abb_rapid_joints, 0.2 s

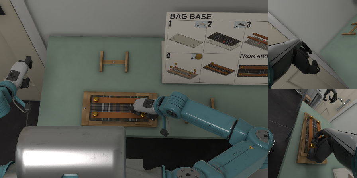R joints 54 55 -77 118 59 -44 -3, 387 -139 23, 0 0 -100, 42 91 0, 10, tips 15 30 106, 21 64 109, 7 45 70. L joints 38 70 -56 125 4 -44 72, 504 274 119, 41 -7 -91, -89 16 -42, 19, tips 17 -23 106, 17 -70 108, 6 -43 74. Torso joints 308. Base. Camera -52 -124 1310, 39 2 -92, 3 -100 -1
T_ROB_R: MoveAbsJ [53.8,55.2,-77.4,118.2,59.4,-43.7,-3.0], vmax, fine, tool0;
T_ROB_R: g_MoveTo 9.6;
T_ROB_R: Set_thumb [15.4,30.2,106.0];
T_ROB_R: Set_index [21.4,64.3,108.6];
T_ROB_R: Set_middle [6.7,45.3,69.5];
T_ROB_L: MoveAbsJ [37.9,70.2,-56.4,125.2,4.2,-43.9,71.6], vmax, fine, tool0;
T_ROB_L: g_MoveTo 18.7;
T_ROB_L: Set_thumb [17.2,-23.1,106.4];
T_ROB_L: Set_index [17.0,-70.3,107.8];
T_ROB_L: Set_middle [6.4,-43.3,74.2];
Set_torso [307.9];
Set_base [0.0,0.0,0.0];

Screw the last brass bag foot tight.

T_ROB_R: g_MoveTo 5.4;
T_ROB_R: Set_thumb [5.2,32.8,106.5];
T_ROB_R: Set_index [29.5,59.6,108.5];
T_ROB_R: Set_middle [6.8,45.3,68.7];
T_ROB_L: g_MoveTo 18.8;
T_ROB_L: Set_thumb [16.8,-23.0,106.8];
T_ROB_L: Set_index [16.8,-70.2,107.1];
T_ROB_L: Set_middle [6.4,-43.4,74.2];
Set_base [-0.1,-0.2,0.0];
